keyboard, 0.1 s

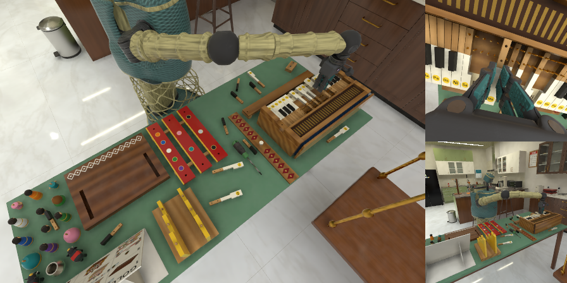R 509 738 718, -1 100 1, -82 0 -58, 12. Base. Camera 890, -1 87 49, 100 1 0

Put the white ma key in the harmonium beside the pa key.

> a1 f2 x5
